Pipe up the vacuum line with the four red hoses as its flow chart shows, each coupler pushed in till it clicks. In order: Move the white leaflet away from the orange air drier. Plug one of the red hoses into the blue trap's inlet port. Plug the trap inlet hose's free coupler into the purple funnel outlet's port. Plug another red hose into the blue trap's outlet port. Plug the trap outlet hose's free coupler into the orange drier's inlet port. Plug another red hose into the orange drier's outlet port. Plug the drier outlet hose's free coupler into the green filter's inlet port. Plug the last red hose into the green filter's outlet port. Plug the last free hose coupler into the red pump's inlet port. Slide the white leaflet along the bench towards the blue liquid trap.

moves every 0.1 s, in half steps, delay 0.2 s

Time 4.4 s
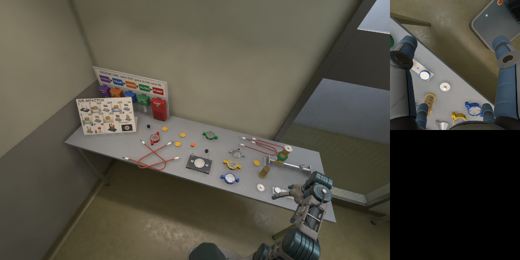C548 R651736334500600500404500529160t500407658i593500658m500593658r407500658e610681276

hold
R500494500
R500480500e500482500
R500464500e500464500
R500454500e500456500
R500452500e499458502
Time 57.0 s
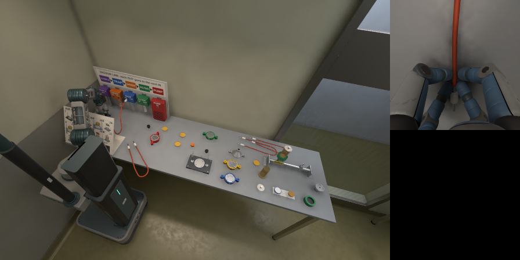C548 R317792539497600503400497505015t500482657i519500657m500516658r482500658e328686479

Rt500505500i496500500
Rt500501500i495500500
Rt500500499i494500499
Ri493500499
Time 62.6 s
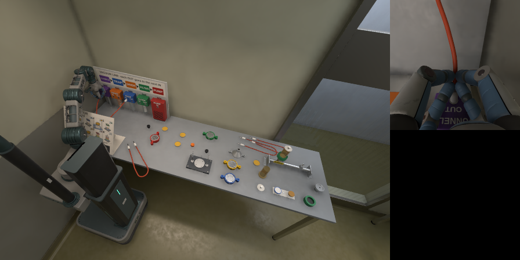C548 R310752563502600506449496586008t500486658i514500658m500513656r487500655e313694489

R506504516e506488495
R504504508e513472482
R501502498e513468478
R498502489e513468478
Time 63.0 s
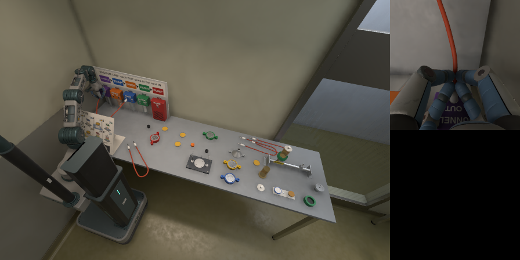C548 R310752564501600505449496586008t500486658i514500657m500513656r487500655e312695490

R498502489m500468476e509478484
R496500492500500500500t500524485i467500476m500469478r528500480e500490493
Re498498499
Rt500525484i465500474m500468476r529500478
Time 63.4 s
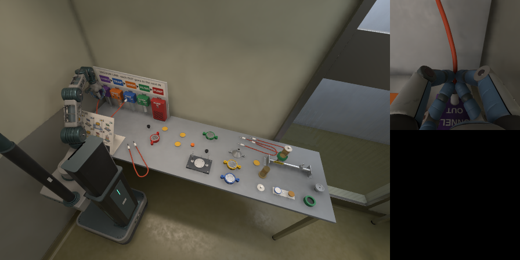C548 R310753562502600508449494586008t500486658i514500657m500513656r487500655e314689485

Rr529500479
R500500497t500518488i473500481m500475483r522500485
R500500500500500500500t500501495i494500493m500496494r503500495
R501496498t500486499i513500499m500514500r485500501
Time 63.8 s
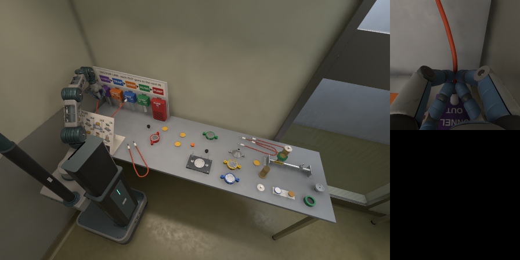C548 R310753562502600508449494586008t500486658i514500657m500513656r487500655e314689485

R498494496t500482501i518500501m500519502r481500503
R499486492t500481502i521500502m500521503r479500504
R495480489t500492501i511500502m500510502r490500502
R496470485i503500500
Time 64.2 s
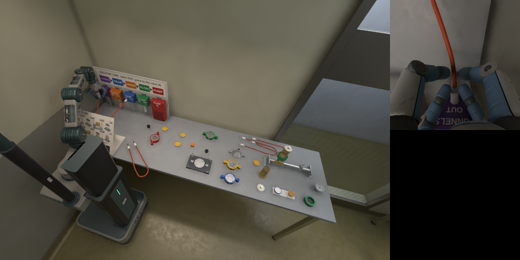C548 R310752562502600508449494586035t500472657i525500657m500526656r474500656e314689485

R497460480t500501500i499500500m500499500r501500500
R520452472501494498500t500501500
R550446464505488496500
R575440453508484496500
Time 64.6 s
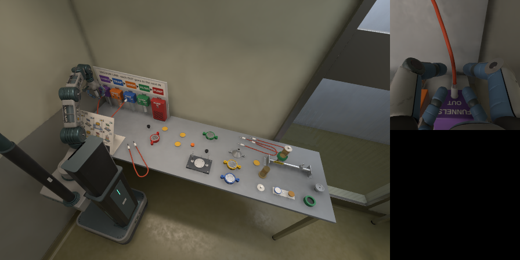C548 R310745559502600508448494585046t500468657i532500657m500532657r468500657e313686482

R586436443508484496500
R591440437506486495500
R592446432503488495500
R592454428501490496500e543472432
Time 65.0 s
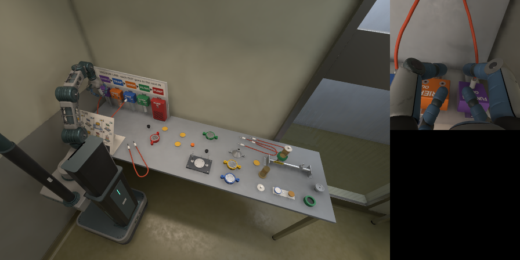C548 R326731548503599515439490579045t500468657i532500657m500532657r468500657e320676469

R593462424500492497500e542478434
R592470421e532484437
R589476418497498498500e526488442
R589482416495498497500e522490447
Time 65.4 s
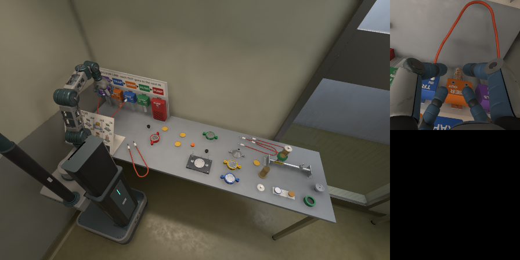C548 R347722533505598517433491574045t500468657i532500657m500532657r468500657e329669454

R588488410492496497500
R582492404491492499500
R576496402491488499500
R576500399491484499500
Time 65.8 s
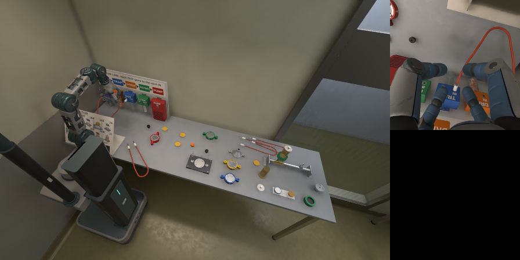C548 R366718514506599514431494572045t500468657i532500657m500532657r468500657e334667441

R568504396490480498500e484500471
R555506404490478498500e459500496
R544508416491478499500e446500525
R541510421491478499500e443500546
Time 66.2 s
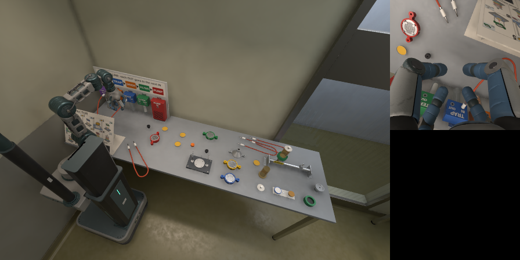C548 R380718495506599509423499564045t500468657i532500657m500532657r468500657e336667431

R540518408490474498500e455500537
R542530392491470496500e470500515
R540552391491472496500
R531580404492478497500
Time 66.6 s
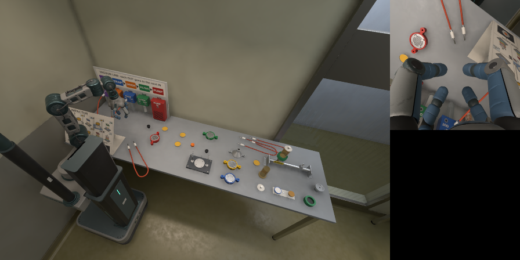C548 R390721474506600503412504547045t500468657i532500657m500532657r468500657e326667435

R521600425494484501500
R511608439498488503500
R503616453499494504500
R498620464502498504500
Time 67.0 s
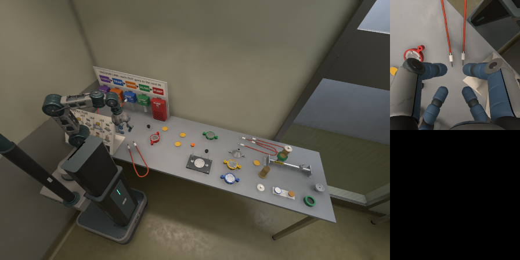C548 R397738455506600501405505532045t500468657i532500657m500532657r468500657e324667434

R494620474504502505500
R491616479503504507500
R489598488504504505500
R490574493503504502500
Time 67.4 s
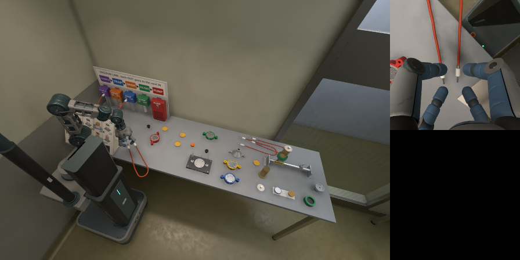C548 R396764447501600502405500531045t500468657i532500657m500532657r468500657e331667435

R493540495
R498514499500502500500
hold
hold
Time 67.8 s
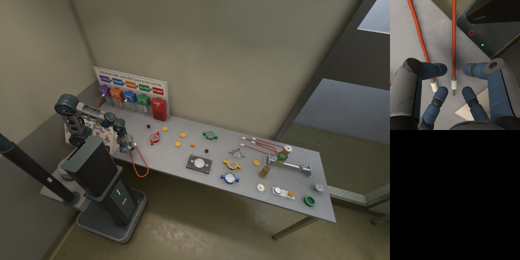C548 R395777446498600504406497533045t500468657i532500657m500532657r468500657e340667435

R498522510
R495546518500498500500
R495552518
R496546512
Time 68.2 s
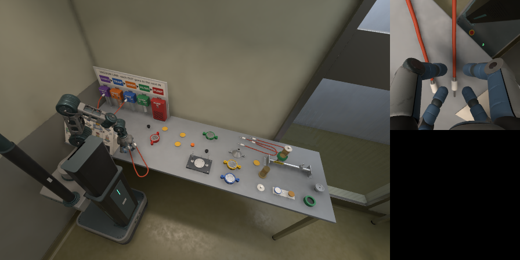C548 R394781447498600504406497533045t500468657i532500657m500532657r468500657e341668436

R497534505500500500500
R498526503
R499518502
R500514500
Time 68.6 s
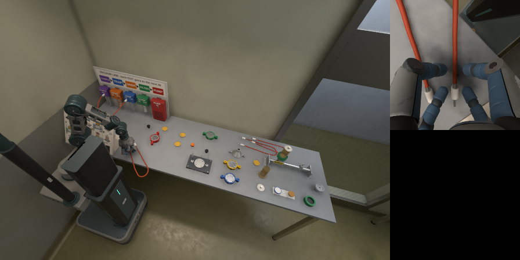C548 R393789449498600504405497532045t500468657i532500657m500532657r468500657e349670438

R500508500
Ri499500500m500498499r502500499
Rt500505499i491500498m500490497r510500497
R500506500t500510496i484500494m500482493r517500493
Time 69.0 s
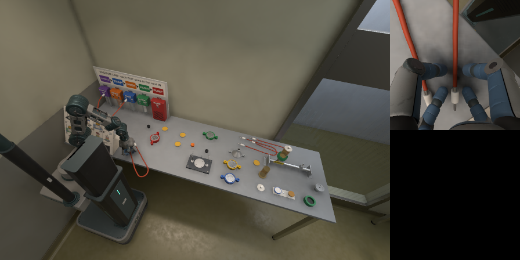C548 R393792450498600503405497532044t500469657i531500657m500532657r468500657e351670438

Rt500515494i476500489m500476489r524500489
Rt500520491i471500484m500471484r529500484
hold
Rt500508497i488500494m500485492r515500492
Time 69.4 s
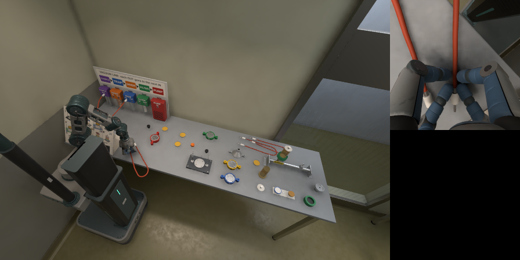C548 R394793450498600504405497532015t500481652i514500650m500515651r485500651e351670439

Rt500508497i488500494m500486493r515500492
R500494500t500509496i487500493m500485492r517500491
R500488500498500499500t500511495i485500491m500483490r518500490
R500480500i485500491m500483490
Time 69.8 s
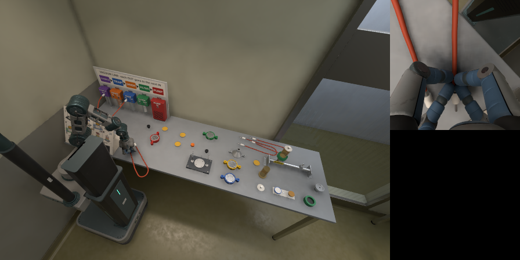C548 R393793450498600504405497532011t500483652i511500650m500513651r486500651e352670438

R500468503t500506498i492500496m500490495r511500494
R504448505500506503500t500502500i498500500m500496499r506500498
R506428509502510504500i497500499
R511404512502516504500t500504499i495500498m500493497r508500497
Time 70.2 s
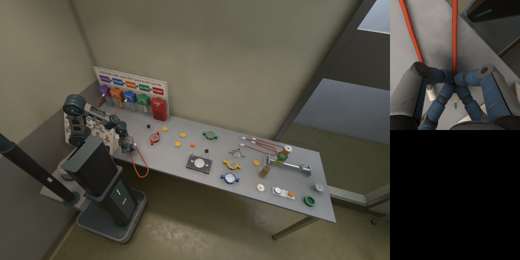C548 R394787450498600503406497533010t500483653i511500651m500512652r486500652e347669438

R513386516502522501500t500507497i491500496m500489495r512500494
R516378523500526497500t500510495i487500493m500486492r516500491
R520378527499530492500t500513494i484500490m500482489r520500488
R529380532495536482500t500515492i480500487m500479486r523500485
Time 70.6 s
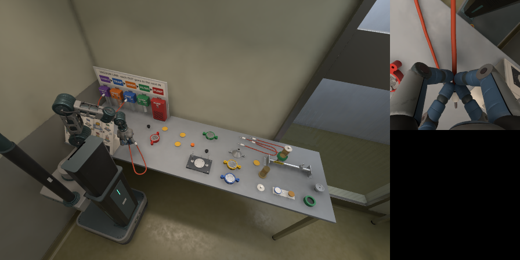C548 R396765453498600505411496545010t500483654i511500652m500512653r487500653e336667436

R532380537491540474500t500517491i477500485m500476484r525500483
R530380541495542469500t500517490i477500484r525500483
R530382541500544468500m500477484
R526382536513544465500r525500483
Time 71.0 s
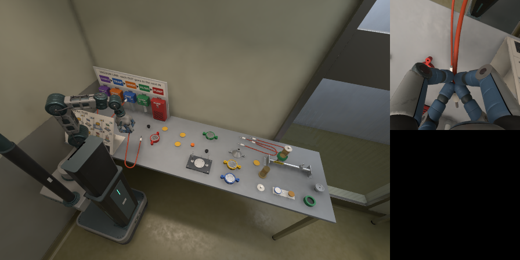C548 R402739460514599500427510567008t500484654i511500652m500511652r488500653e327667435

R520382531525544464500
R512386521536540462500
R510394517545536461500m500477484
R505398521549534461500
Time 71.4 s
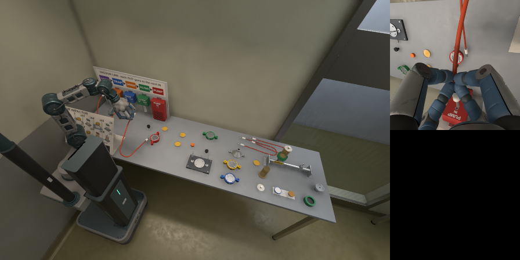C548 R407713467539592505456514589008t500484654i511500652m500510652r488500653e321667435

R499394529553532464500
R492390539551530465500
R489386546549526469500
R488388552545522471500
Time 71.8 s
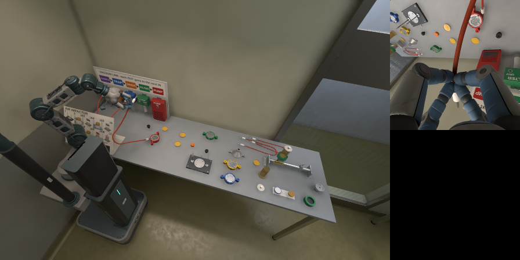C548 R409693472562575521478491597007t500484654i511500652m500510652r488500653e310669427

R489390558543518474500
R486392561540516474500
R483394566537512475500
R476398569534506473500t500517490
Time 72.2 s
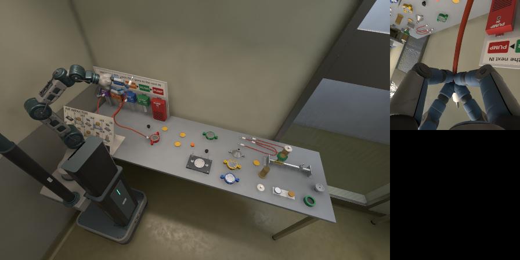C548 R407665485582548532490457590007t500484654i511500652m500510652r488500653e306668426

R471402573531500473500
R459412576529490476500
R446426580524476480500
R430454578515458489500
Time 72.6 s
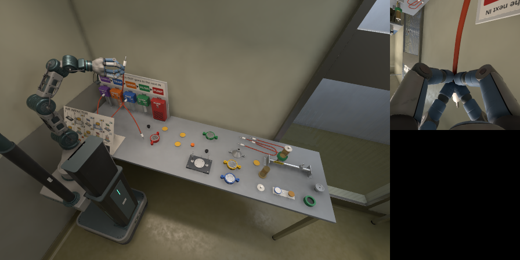C548 R401642500589524538483438577007t500484654i511500652m500510652r488500653e307667434

R417488576505442496500e508504430
R421524581494434505500
R436550584484436513500
R462578581476450520500
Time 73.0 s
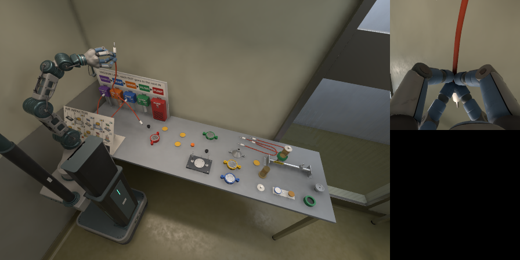C548 R384634518573514567457433560007t500484654i511500652m500510653r488500653e306667428

R488598572474464523500
R505614552474476523500
R513624531474484523500
R514628512477488523500
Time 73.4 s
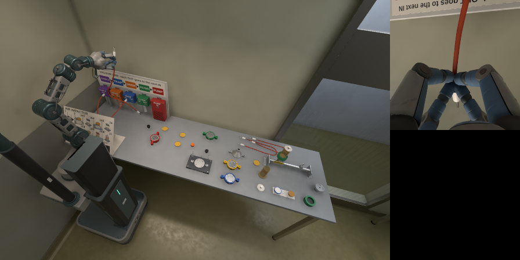C548 R377652535545534582448435555007t500484654i511500652m500510652r488500653e318668426

R516628502479492522500
R515628493478496521500
R510628490473498520500
R505626486465500519500
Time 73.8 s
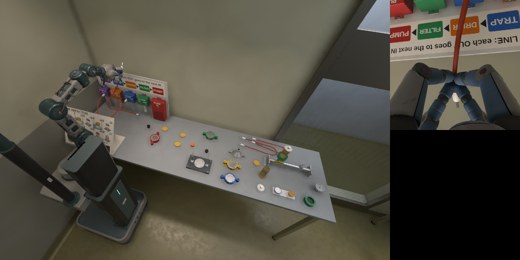C548 R380680538533553578454437562007t500484654i511500652m500510652r488500653e326667426

R504624481457502519500
R496622478451502517500
R488620475448498515500
R483620476448494512500
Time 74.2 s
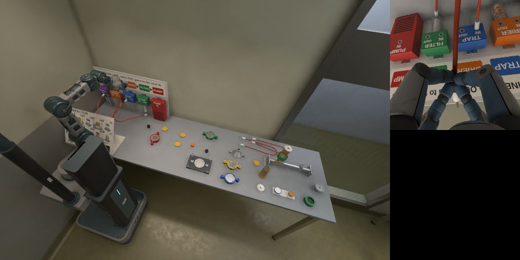C548 R380708534524576560463450578007t500484654i511500652m500510652r488500653e330667431

R481620479452488513500
R474618484456482513500
R473614486462482515500
R475594490471484514500
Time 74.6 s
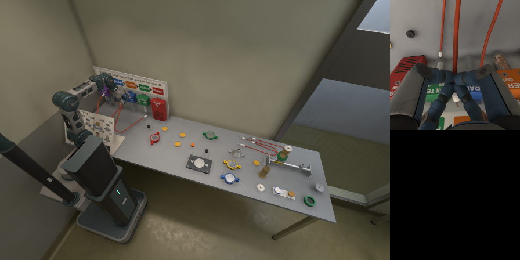C548 R377731529515593533461475589007t500484654i511500652m500510652r488500653e334667443

R481570492479486509500
R489538495489492505500
Rt500513493i483500489m500483489r519500488
Rt500507497i491500495m500491495r511500494
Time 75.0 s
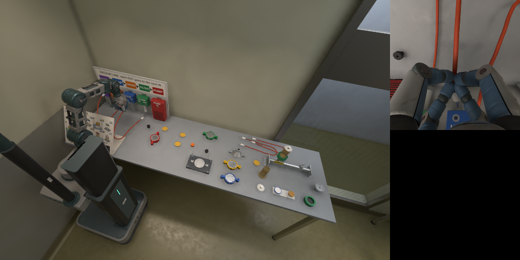C548 R372753525503599511451492587007t500484654i511500652m500510652r488500653e339671455

R500498500500500500500t500505498i494500497m500494497r508500496
hold
Rt500506498
hold
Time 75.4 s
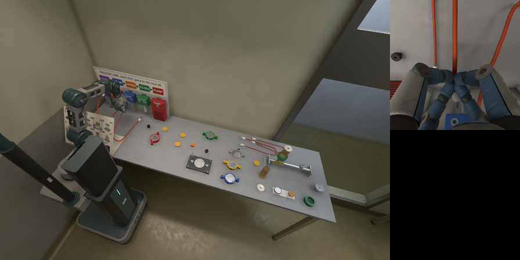C548 R371754525503599510451492587008t500484654i511500653m500510653r488500653e339671455

Ri493500497
Rt500506497m500493496
Ri492500496r509500495
Rt500506497m500492496
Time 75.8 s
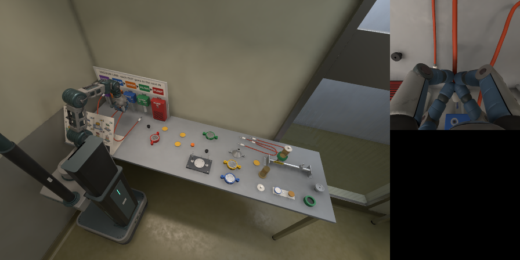C548 R371754525503599510451492587007t500485655i511500653m500511653r488500654e339671456

Rr508500496
Rt500506497i490500494m500489494r511500494
Rt500497504i504500505m500504505r496500505
hold
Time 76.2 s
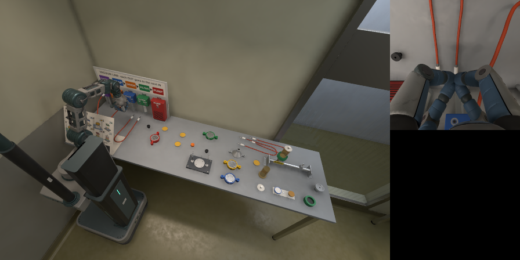C548 R371753525503599510451492587004t500487653i510500653m500511653r490500653e339671456

Rt500498503i503500504m500502504r498500504
Rt500503501i498500501m500497501r502500501
Rt500504500i495500500m500495500r505500500
Rt500505500m500494500r505500500
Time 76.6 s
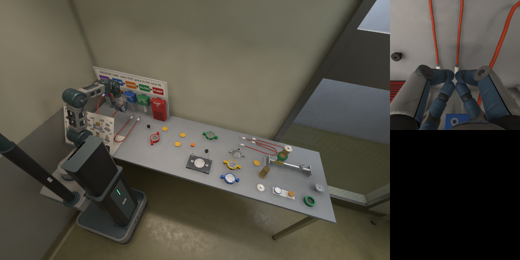C548 R371753525503599510451492587010t500485657i514500657m500514658r486500657e340671456

Rt500505500i495500500m500494500r505500500
R503516502499500504500t500488500i512500499m500512499r488500499
R508544506499502512500t500480499i520500499m500520498r480500499
R510572510500504517500
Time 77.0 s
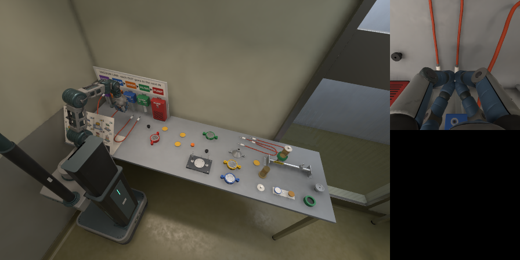C548 R371754526502599510451492587004t500488659i512500659m500512660r488500659e340671456

R506588516501504520500
R497586518500502517500t500497500
R491570516499498512500
R492544511500498507500
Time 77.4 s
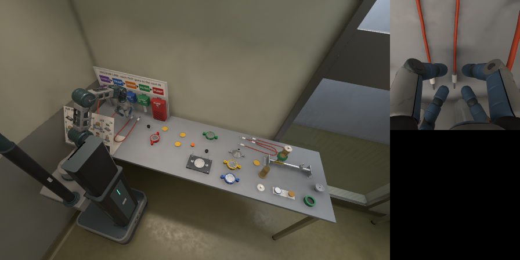C548 R372770528490599509454487588043t500469657i530500658m500530657r470500658e347675462

R494518505
hold
hold
hold
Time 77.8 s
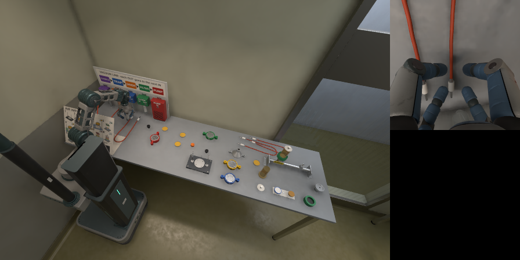C548 R371778530486599509454486588044t500469657i531500658m500531657r469500658e352680468

R506526519
R510552534
R508560530
R504550512
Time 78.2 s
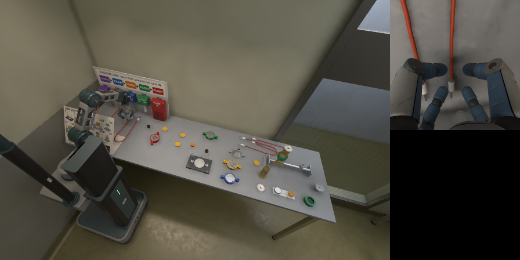C548 R371781533486599509454486588044t500469657i532500658m500531657r469500658e353681470

R499530502499500492500
R497518500497502483500
R496514502495502482500
R497512500494500484500
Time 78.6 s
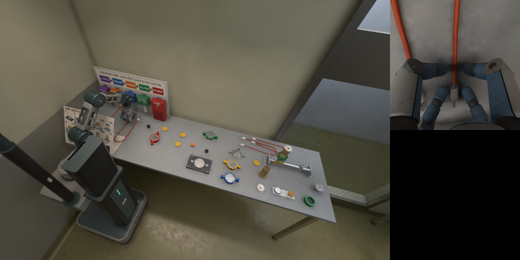C548 R372791536489599508454488588044t500469657i532500658m500531657r469500658e354687476

R498510499497500490500
R499508502t500498501
hold
hold
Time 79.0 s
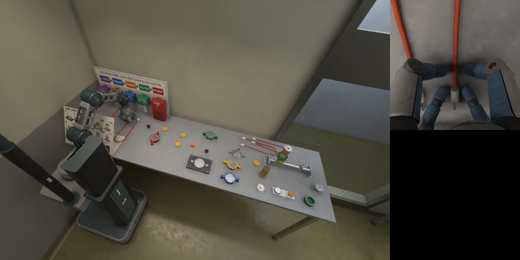C548 R372792535499600505453495588042t500470657i531500658m500531657r469500658e349686478

Rt500503501i495500500m500495500r506500500
hold
Rt500503501i495500500r506500500
Rt500504500i495500500m500495500r506500499
Rt500504500i495500500m500495500r506500499
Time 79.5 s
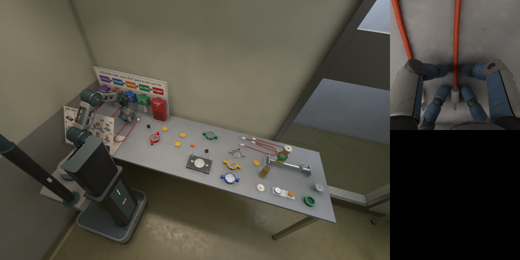C548 R372792535499600504454496588038t500472657i529500658m500528657r472500658e349686478

Rt500504500i495500500r506500500
Rt500504501i495500500m500495500
Ri495500500m500495500r504500500
Rt500504501i495500500m500495500r505500500
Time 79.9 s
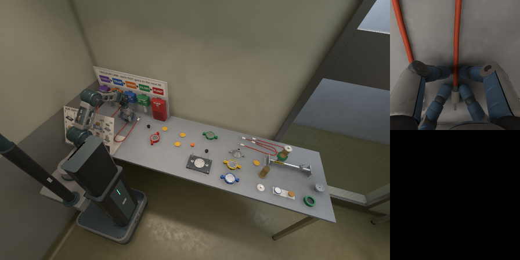C548 R372792535499600504453496588028t500476657i523500657m500523657r479500657e349687478

Rt500504500i495500500m500495500r505500500
Rt500505500i495500500m500495500r505500500
Rt500504500i495500500m500501500r500500499
Rt500504500i495500499m500501499r499500499
